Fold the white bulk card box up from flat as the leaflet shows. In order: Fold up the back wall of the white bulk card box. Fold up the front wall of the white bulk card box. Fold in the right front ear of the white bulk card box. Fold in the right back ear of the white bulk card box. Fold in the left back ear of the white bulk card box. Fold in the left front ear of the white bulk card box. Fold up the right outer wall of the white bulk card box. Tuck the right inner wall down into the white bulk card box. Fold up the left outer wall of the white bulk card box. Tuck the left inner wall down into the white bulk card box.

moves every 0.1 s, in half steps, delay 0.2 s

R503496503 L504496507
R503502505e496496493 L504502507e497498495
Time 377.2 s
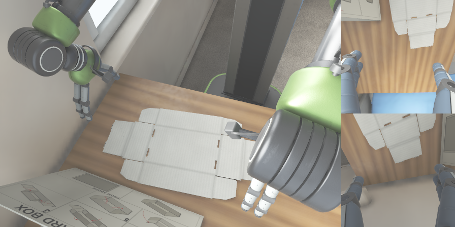C558 R442626348500600500454500411126t500425646i512574647m488574647e479541401 L536609285500600500546500589126t500575645i512426647m488426647e572523338

R503516505e496510493 L504516507e499512498
R503536505e496526493 L504534507e497528495
R503550503e494538490 L505548505e496534493
R501552502e496548493 L503550505e499550496
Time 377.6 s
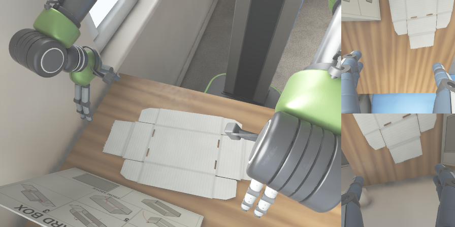C558 R442628348500600500454500411126t500425646i512574647m488574647e479541401 L536611285500600500546500589126t500575645i512426647m488426647e572523338

R501542502e497542495 L505542505e500546498
R501524502e497526495 Le500532500
Re497506495
hold
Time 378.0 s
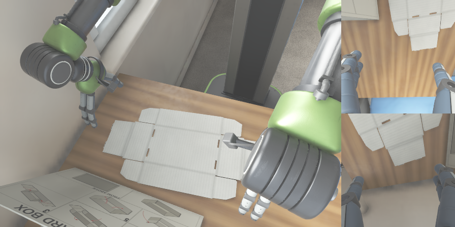C558 R442636348500600500454500411126t500425646i512574647m488574647e479551401 L536619285500600500546499589126t500575645i512426647m488426647e572533338

hold
L504496507
hold
hold
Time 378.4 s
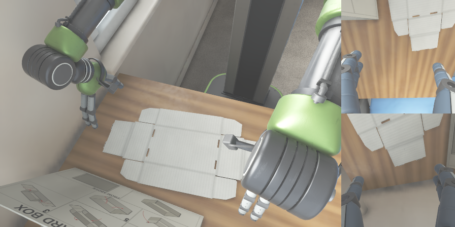C558 R442637348500600500454500411126t500425646i512574647m488574647e479551401 L537620285500600500546500589126t500575645i512426647m488426647e572533338

hold
Lt500505498i500495498m500495498
Lt500515492i500485492m500485492
Lt500523485i500476486m500476486
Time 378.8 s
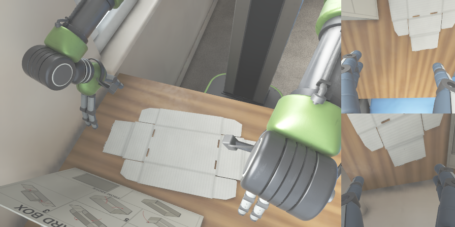C558 R442637348500600500454500411126t500425646i512574647m488574647e479551401 L536620285500600500546500589126t500575645i512426647m488426647e572533338

Lt500523483i500476484m500476484
hold
hold
hold
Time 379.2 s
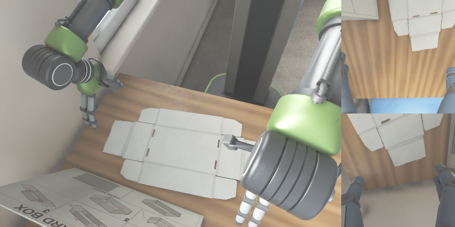C558 R442637348500600500454500411126t500425646i512574647m488574647e479551401 L536620285500600500546500589126t500598631i512403633m488403633e572533338

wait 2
Rt500494497i500506497m500506497
Rt500485492i500516492m500516492
Rt500477485i500524486m500524486
Rt500477484i500524484m500524484
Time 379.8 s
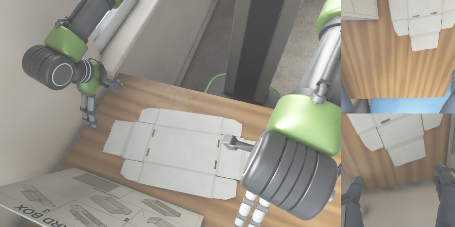C558 R442637348500600500454500411126t500424645i512574646m488574646e479551401 L536620285500600500546500589126t500601628i512398629m488398629e572533338

hold
Rt500492493
hold
hold
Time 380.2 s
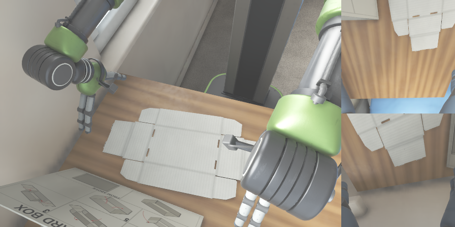C558 R442637348500600500454500411126t500400629i512599631m488599631e479551401 L536620285500600500546500589126t500601628i512398629m488398629e572533338

R503504495492498498500t500504503i500496503m500496503 L505516503494500507500t500497502i500504503m500504503
R503510486482494496500i500497503m500497503 L504534501491498514500t500496503i500503502m500503502
R505516479476492497500i500497502m500497502 L504550501485498519500i500503502m500503502
R503516476472492496500t500505503i500492504m500492504 L504552499485498521500t500494504i500508504m500508504
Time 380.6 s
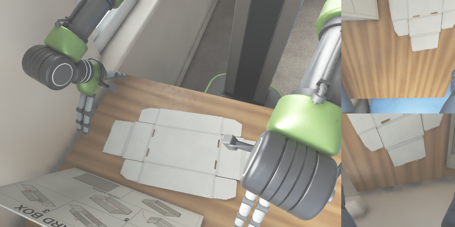C558 R442637348500600499454500411126t500398627i512602629m488602629e479551401 L536620285500600500546500589126t500601628i512398629m488398629e572533338

R504514474472492496500t500505503i500490506m500490506 L506550499483498521500i500510505m500510505
R502512474472492496500t500508505i500489506m500489506 L506548499482498523500t500492506i500511507m500511507
R504512474472492496500t500502501i500501499m500501499 L508546502482500523500t500496502i500501501m500501501
R502510474472492498500t500512507i500493503m500493503 L507542504483500521500t500487507i500508504m500508504
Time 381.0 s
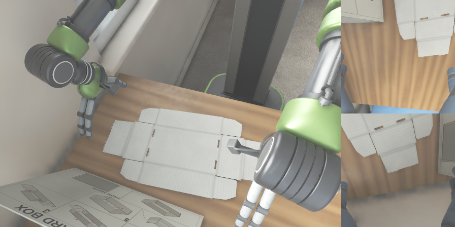C558 R442640343503599486458489410126t500404632i512594634m488594634e480554403 L536628284489599492544512589126t500595633i512407634m488407634e577545344

R502508474472492498500t500506505i500495504m500495504 L509538506483500521500t500494504i500506504m500506504
R500506475471492500500t500511508i500490507m500490507 L511534507483498521500t500493506i500510507m500510507
R500506475471492500500t500508506i500490507m500490507 L512530509481498520500t500496504i500506505m500506505
R500504475473492500500t500505502i500495502m500495502 L514526511481498520500t500495502i500505502m500505502
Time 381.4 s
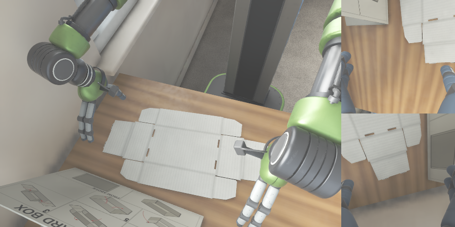C558 R442642338506596472462476411126t500413637i512587638m488587638e480556406 L537636284478596483542525587126t500585639i512414639m488414639e583555351

R500500475473492500500t500515506i500487505m500487505 L513522513481498520500t500496502i500503502m500503502
R500500475473492500500t500506503i500494503m500494503 L513518513481498520500t500493504i500508504m500508504
R499498477473492502500t500508503i500492503m500492503 L515514516481498520500t500501500i500499500m500499500
R497496477473492502500t500508503i500492503m500492503 L516510518481498518500t500491504i500508503m500508503
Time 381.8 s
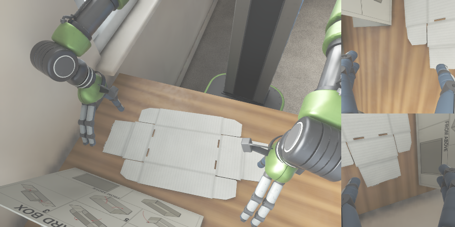C558 R442643334508591459465463414126t500421643i512578643m488578643e480558408 L538640285468591474538538585126t500580642i512421643m488421643e590564359

R497494479472492504500t500518504i500485504m500485504 L518504521479498518500t500495501
R497494479472492504500t500504500i500495500m500495500 L517500523479498518500t500489502i500511502m500511502
R494494480474494504500t500500498i500498499m500498499 L519496523479500518500t500490500i500510501m500510501
R494492480474494504500t500497497i500501498m500501498 L519492523481500518500t500491503i500507502m500507502
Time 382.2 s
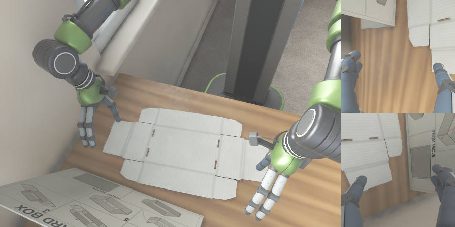C558 R442642329509583445470449419110t500437648i512564648m488564648e481561412 L540642287459583463532551580126t500573646i512428646m488428646e597572371

R497494487t500501499i500498499m500498499 L514492518487500513500t500499500i500501500m500501500
Rt500507501i500494501m500494501 Lt500497500i500502500m500502500
Rt500501500i500498500m500498500 Lt500485501i500512501m500512501
Rt500507501i500495501m500495501 Lt500498499i500502499m500502499
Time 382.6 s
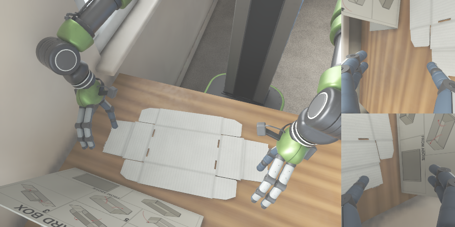C558 R441642326510576436473440425111t500436646i512563647m488563647e482562414 L543641290452576456527560575112t500564647i512435648m488435648e602576378

Rt500498499i500501499m500501499 Lt500494501i500505501m500505501
Lt500507498i500496499m500496499
Ri500503499m500503499 Li500497499m500497499
L503498503
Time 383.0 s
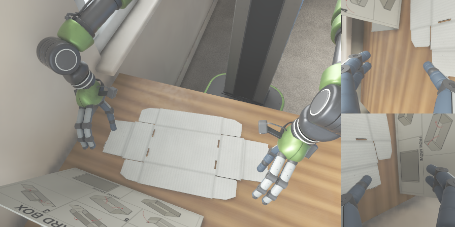C558 R440642325510575435474439425102t500441646i512559647m488559647e482562414 L543641290451575455526561574100t500558647i512441648m488441648e602576380

R503496503
R503496503
R503496503
hold
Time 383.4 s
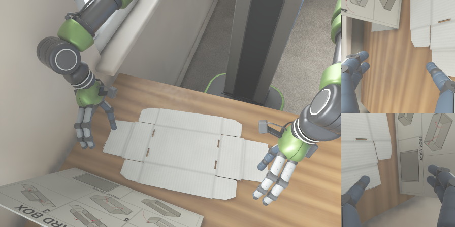C558 R441641326510575435474439425107t500437645i512562647m488562647e482563414 L543641290451575455526561574107t500563646i512438647m488438647e602576380

hold
hold
B500497503
B499486512
B499471524
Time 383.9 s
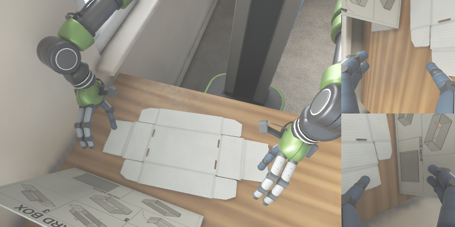C558 R441641325510575435474439425108t500437645i512562646m488562646e482563414 L543641290451575455526561575108t500563646i512438647m488438647e602576380

R497498505498500500500 B499461533
B499460533
R492500506 B498468526
B499483514
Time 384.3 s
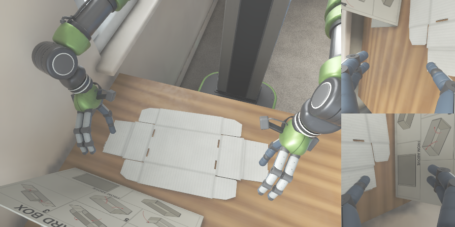C558 R440641322514575436480439424108t500437645i512562646m488562646e476563413 L545641294454575452520561576108t500563646i512438647m488438647e598576387

hold
hold
hold
hold
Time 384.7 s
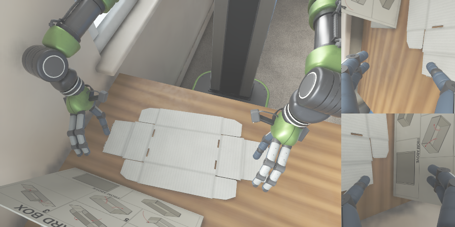C558 R439641320517575436482438423108t500437645i512562646m488562646e470563413 L544641296457575450518561577108t500563646i512438647m488438647e593576392

hold
hold
hold
hold
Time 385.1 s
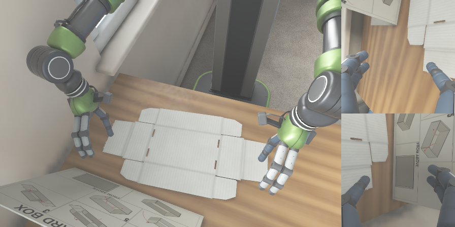C558 R440641320517575436482438423108t500437645i512562646m488562646e471563413 L545641296456575450518561577108t500563646i512438647m488438647e594576392

hold
hold
hold
hold
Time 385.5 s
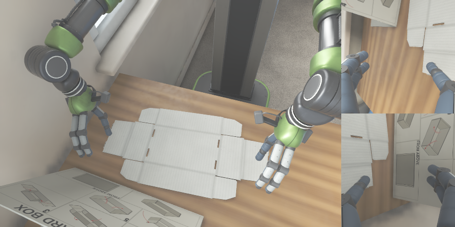C558 R439641320517575436482438423108t500437645i512562646m488562646e470563413 L544641296456575450518561577108t500563646i512438647m488438647e593576392

hold
R506514491492504506500t500501500i500499500m500499500 L497514493490496498500t500499500
R514528476487508513500t500507501i500494501m500494501 L498530483483490494500t500493501i500505501m500505501
R522544466481512518500t500503500i500496500m500496500 L497544477475488492500t500497500i500503500m500503500
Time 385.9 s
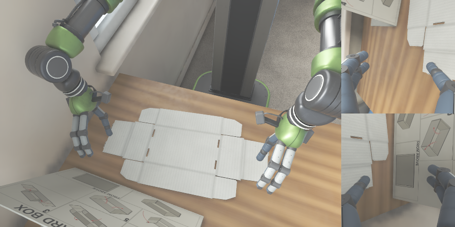C558 R439641320517575436482438423108t500437645i512562646m488562646e470563413 L545641296456575450518562577108t500563646i512438647m488438647e594576392

R523548462479516520500t500505500i500495500m500495500 L498548473473486492500t500496500i500508500m500508500
R521552464479516520500t500504500i500496500m500496500 L498552475472484489500t500497499i500503499m500503499
R519554470479516520500t500508500i500496500m500496500 L497556479472484489500t500492500i500507500m500507500
R516556477477514519500t500504500i500495500m500495500 L495558485471484491500t500496500
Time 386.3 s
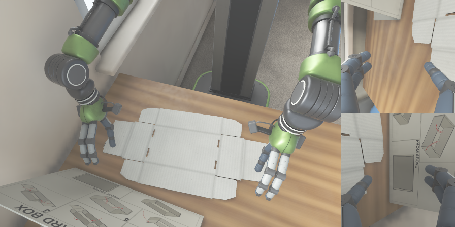C558 R441648315506570428484430431097t500442646i512557647m488557647e474564413 L544648292463570439516570570098t500558646i512443647m488443647e593577393

R513558487479514518500t500504500i500495500m500495500 L496558491473486494500t500495500i500505500m500505500
R512550494485510513500t500503500i500495500m500495500 L498550500481490495500t500496500i500505500m500505500
R512538503i500498500m500498500 L501538506t500495500i500503500m500503500
R516522510500504502500t500511500i500492500m500492500 L503524513499498498500t500485500i500511500m500511500
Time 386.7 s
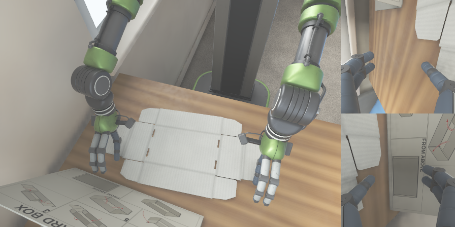C558 R443658310492560420486420441086t500448646i512551647m488551647e477564410 L544658289473560425514580559085t500551646i512449647m488449647e590576393

R521512517506502499500t500501500i500498500m500498500 L506512518504500499500t500496500i500503500m500503500
R526506529509500496500t500506500i500493500m500493500 L513506524511504498500t500502500i500500499m500500499
R530500540511500496500t500495500i500502500m500502500 L522502530512506501500i500496500m500496500
R536500556512500493500 L529500535514510501500
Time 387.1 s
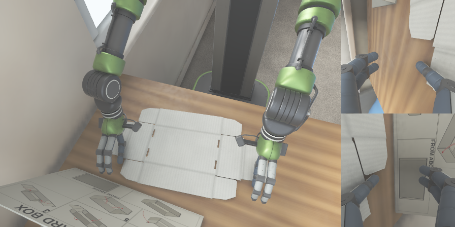C558 R445661311491560421486420441074t500455646i512546647m488546647e477563410 L544661290474560425514580559070t500543646i512456647m488456647e590576393

R540500565514500491500t500492499i500503500m500503500 L537502545516512502500t500505499
R546502574517500490500t500492499 L542504551520514501500
R551504582517500488500t500492499 L545504556522514501500t500506500
R554506586520500486500 L548506558524516502500t500506500
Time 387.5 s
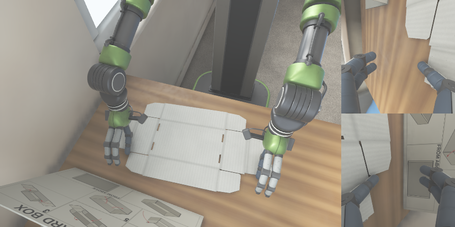C558 R451661319493566425483425436077t500454646i512548647m488548647e482570418 L548661296470566431517575564077t500546645i512452647m488452647e593578396

R555506591520500486500t500492500 L550506561524516502500t500507500
R557508591520500484500 L549508563524516502500
R555508591518502484500 L547508562524516502500t500507500
R554508586518502484500t500492499 L546508560522514501500t500508500
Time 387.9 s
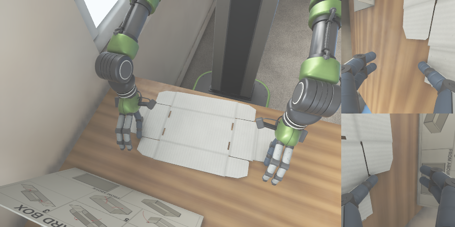C558 R459662332497573432479433429078t500453645i512548647m488548647e487575430 L555662304464573442522567571077t500546645i512452647m488452647e596579401

R551510582516502485500t500491499 L543508555522514501500
R545510572513500487500 L538510550520512501500t500509500
R539508562511500488500 L533508545516510500500
R527508543508500492500 L521508532512506501500t500510499
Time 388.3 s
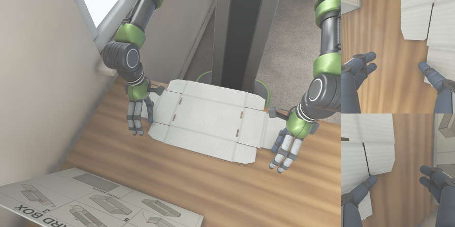C558 R467662346503580440472443423079t500452645i512548647m488548647e492579441 L563663314459580456528557577078t500547646i512452647m488452647e600580405

R515504526t500491500 L514506520
R504496511505500497500 L506496508504502499500t500510499
R497484503507500497500t500497500 L502484500507502497500t500510499
R500470498514500493500t500505500i500497500m500497500 L494468499515502495500
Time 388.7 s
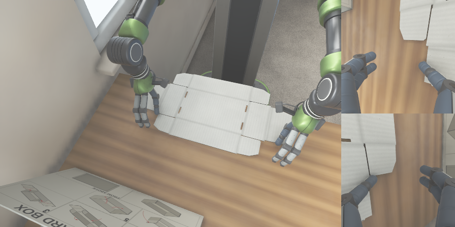C558 R470663351506582443470447421080t500451645i512548647m488548647e493580444 L565663317458582461529553579079t500548646i512452647m488452647e600580405

R512454493519498488500t500516499i500492500m500492500 L483458502524502495500
R539442493520496486500t500525498i500484499m500484499 L468466534526502494500t500495501
R563436494515496487500t500502500i500498500m500498500 L455486572522502495500t500493501
R583432497511496488500t500497501i500499500m500499500 L445502602519500496500t500493501
